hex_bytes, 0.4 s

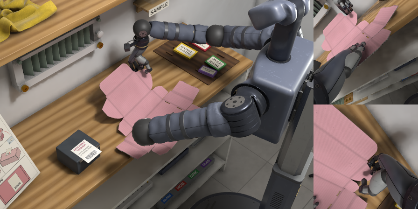R 7 1327 1516, 49 82 -32, -68 58 45, 18, tips 17 24 106, 17 69 107, 6 44 74, -10 41 66, -21 39 59. L 194 1441 1284, -12 98 13, 72 18 -67, 33, tips 55 -104 74, 27 -146 94, 4 -158 97, -18 -147 95, -40 -123 85. Base. Camera 2268, 3 70 71, 100 -5 0

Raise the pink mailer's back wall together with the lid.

76995A70C7F67BD784D2580080080080380E8028008008008008008008008008008F564B8258077ED76CD0A8008008008027FA7EE80383C82B7FD7F57E2800800800800800800
